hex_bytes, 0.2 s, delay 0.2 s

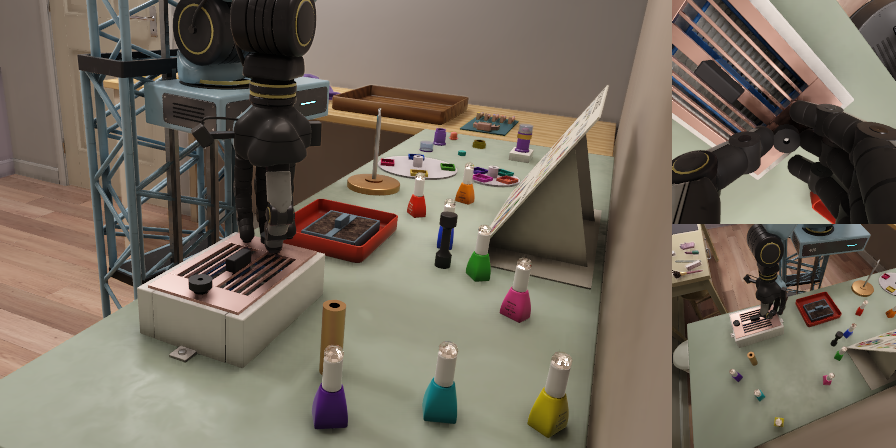R -72 315 771, 0 100 1, -30 -1 95, 22, tips 0 -21 175, 30 14 176, 0 24 178, -30 16 176. Camera 407, 2 36 93, 100 -6 0

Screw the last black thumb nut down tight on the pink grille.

8018017FF7F47F9A0BD668007E780680081280080082180780080F801
